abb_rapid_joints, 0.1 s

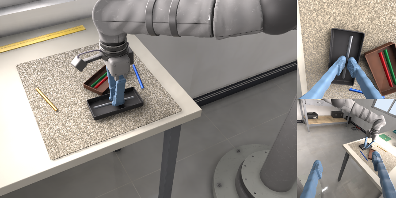R joints 1 32 31 135 -116 118 -96, 361 -232 282, 28 86 -41, 93 -13 36, 124. L joints 73 3 -80 27 -134 95 15, 703 125 14, 0 0 -100, 33 -94 0, 6. Camera 680 753 612, -7 -72 -69, -100 8 3
T_ROB_R: MoveAbsJ [1.2,31.8,30.5,134.7,-115.7,118.5,-96.3], vmax, fine, tool0;
T_ROB_R: g_MoveTo 124.0;
T_ROB_L: MoveAbsJ [73.4,3.3,-80.2,27.3,-133.8,94.7,15.0], vmax, fine, tool0;
T_ROB_L: g_MoveTo 5.6;

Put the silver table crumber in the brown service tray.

T_ROB_R: MoveAbsJ [1.2,31.9,30.5,134.7,-115.7,118.4,-96.3], vmax, fine, tool0;
T_ROB_L: MoveAbsJ [73.0,3.1,-80.4,27.3,-134.0,94.1,15.5], vmax, fine, tool0;
T_ROB_L: g_MoveTo 0.0;
